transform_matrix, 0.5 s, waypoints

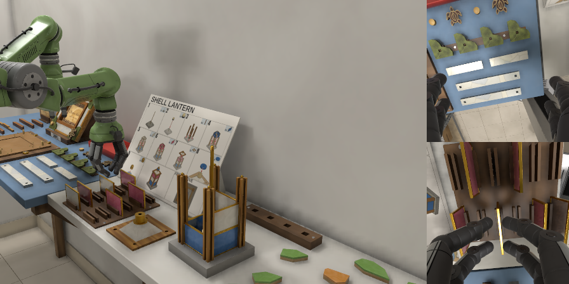R 454 114 94, -1 -1 -100, -99 -16 1, 11, tips 18 -14 146, 18 13 146, -18 14 147, -18 -14 147. L 359 403 223, 0 0 -100, 0 -100 0, 126, tips 18 74 147, 18 -74 147, -18 -74 147, -18 74 147. Base. Camera 158 -1080 561, 45 84 -30, 88 -47 1
right matrix: 0.165 -0.986 -0.005 0.454 -0.986 -0.164 -0.006 0.114 0.005 0.006 -1.000 0.094; gripper: 0.011; thumb: 0.018 -0.014 0.146; index: 0.018 0.013 0.146; middle: -0.018 0.014 0.147; ring: -0.018 -0.014 0.147
left matrix: 1.000 0.000 -0.001 0.359 0.000 -1.000 0.000 0.403 -0.001 0.000 -1.000 0.223; gripper: 0.126; thumb: 0.018 0.074 0.147; index: 0.018 -0.074 0.147; middle: -0.018 -0.074 0.147; ring: -0.018 0.074 0.147
base: 0.000 0.000 0.000

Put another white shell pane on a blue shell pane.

right matrix: 0.243 -0.970 -0.002 0.447 -0.970 -0.243 0.004 0.126 -0.004 0.001 -1.000 0.062; index: 0.018 0.014 0.146
left matrix: 1.000 0.000 -0.001 0.359 0.000 -1.000 0.001 0.402 -0.001 -0.001 -1.000 0.223
base: 0.001 0.000 0.000
